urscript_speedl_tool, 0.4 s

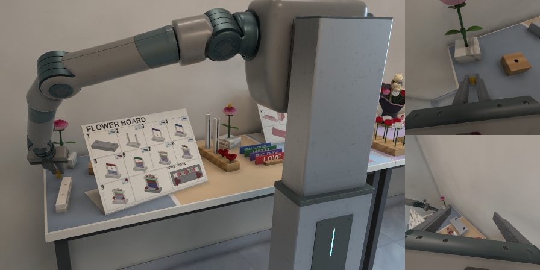R 200 101 1623, -91 35 21, 31 25 92, 128. L -561 553 1238, -12 72 68, 99 0 17, 19. Base. Camera 585, 0 31 95, 100 -1 0

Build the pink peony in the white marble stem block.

speedl(in_tool([0.000, 0.000, 0.000, 0.00, 0.00, 0.00]), a=5) # right
rq_move(0) # right
speedl(in_tool([0.125, -0.040, -0.094, 0.08, 0.00, -0.08]), a=5) # left
rq_move(235) # left
set_base([0.000, 0.000, 0.000])
